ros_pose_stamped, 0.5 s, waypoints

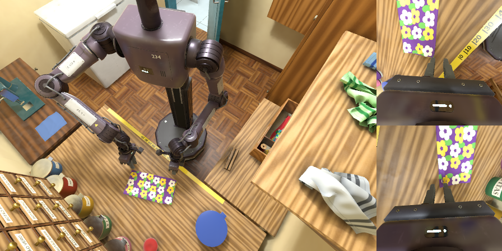R 491 -77 902, 37 15 -92, 92 8 38, 21. L 460 157 901, 38 -4 -92, -92 -8 -38, 20. Base. Camera 599 311 1879, -39 -15 -91, -27 96 -4
right_pose: {position: {x: 0.4915, y: -0.0773, z: 0.9021}, orientation: {x: 0.652, y: 0.730, z: 0.184, w: 0.089}}
right_gripper: {position: 0.0205}
left_pose: {position: {x: 0.4603, y: 0.1566, z: 0.9013}, orientation: {x: -0.719, y: 0.668, z: -0.154, w: 0.118}}
left_gripper: {position: 0.0203}
base: {forward: 0.0000, left: 0.0000, turn_left: 0.000}

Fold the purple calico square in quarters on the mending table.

right_pose: {position: {x: 0.4915, y: -0.0756, z: 0.9022}, orientation: {x: 0.652, y: 0.731, z: 0.184, w: 0.088}}
left_pose: {position: {x: 0.4604, y: 0.1577, z: 0.9015}, orientation: {x: -0.719, y: 0.668, z: -0.153, w: 0.118}}
base: {forward: 0.0000, left: -0.0022, turn_left: -0.035}
